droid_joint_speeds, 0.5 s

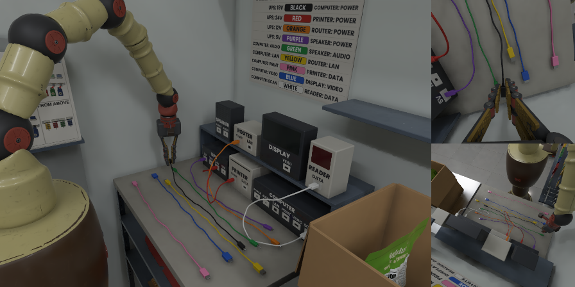R joints -32 37 25 82 6 33 -46, 573 359 69, 2 7 -100, -96 28 0, 11. Torso joints 392. Base. Camera 85 -756 660, 50 77 -40, 84 -54 0

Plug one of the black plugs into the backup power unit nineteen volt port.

[0.26, -0.13, 0.00, 0.09, -0.10, 0.00, 0.90, 1.00, 0.000, 0.000, 0.000, 0.000]
